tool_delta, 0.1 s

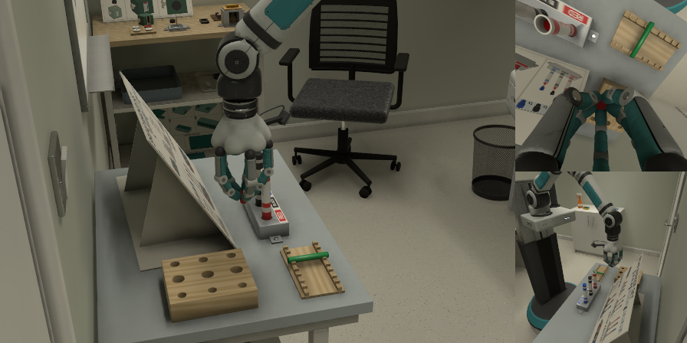R -42 561 1066, 0 100 -1, -29 -1 -96, 13, tips 0 -14 147, 13 -4 146, 9 12 147, -9 12 147, -14 -5 146. Base. Camera 714, -1 44 90, 100 3 0

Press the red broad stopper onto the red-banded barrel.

R503455481501500500487t500509495i489504493m492490493r508490493l511503494
